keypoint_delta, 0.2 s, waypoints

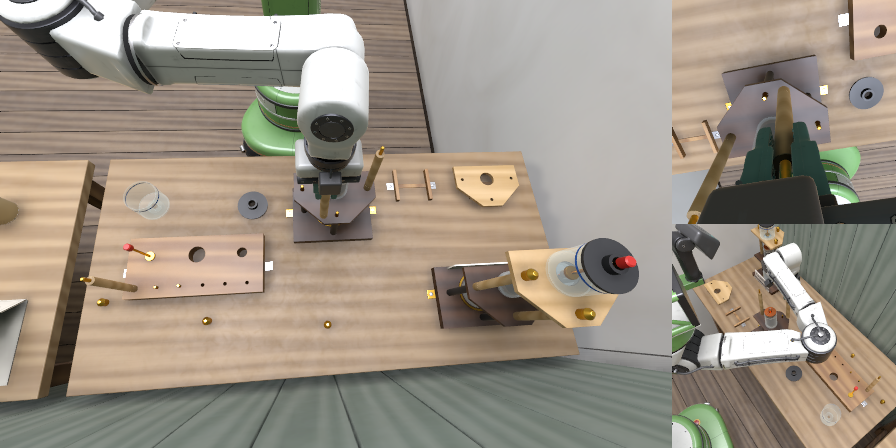R 16 491 225, 0 100 -1, -100 0 -7, 17. Base. Camera 1541, 6 95 31, 100 -7 0

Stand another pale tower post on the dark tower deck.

R532502512483500499517500501 B500500500
